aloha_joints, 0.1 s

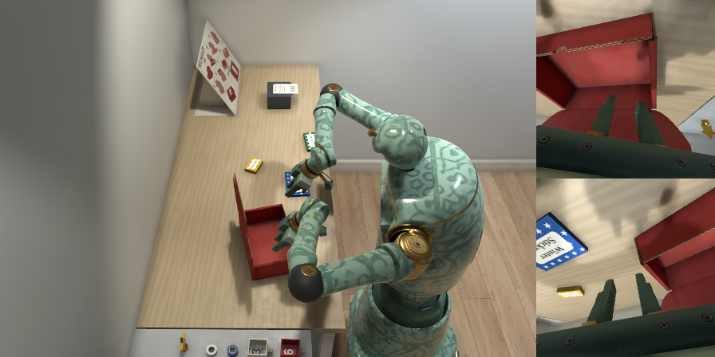R joints 113 36 -101 133 93 -104 133, 485 -120 123, 53 -1 -85, 2 100 0, 30. L joints 118 37 -105 133 91 -98 128, 488 124 125, 53 -1 -85, 3 100 1, 30. Torso joints 209. Base. Camera 327 1076 1389, 14 -69 -71, -98 -18 -2
[2.053, 0.654, -1.829, 2.322, 1.584, -1.705, 2.234, 0.28, 1.976, 0.636, -1.755, 2.319, 1.617, -1.819, 2.318, 0.28, 0.209, 0.000, 0.000, 0.000]

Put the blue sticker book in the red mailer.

[2.051, 0.652, -1.829, 2.319, 1.583, -1.705, 2.233, 0.28, 1.974, 0.639, -1.755, 2.318, 1.615, -1.817, 2.314, 0.28, 0.209, -0.003, 0.037, -0.092]
